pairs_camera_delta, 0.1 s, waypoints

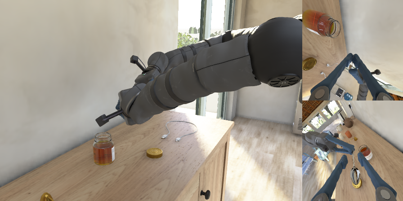R -69 7 914, -41 63 -65, -73 20 66, 36. L -97 29 868, -30 8 95, -26 -96 0, 1. Camera 445, 0 -96 -27

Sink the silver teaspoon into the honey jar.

R: position x=+10 y=-37 z=+21 rotation rx=+0.2 ry=+0.2 rz=+0.0 | L: position x=-1 y=+0 z=+0 rotation rx=-0.5 ry=+0.1 rz=+0.5 grip=-1
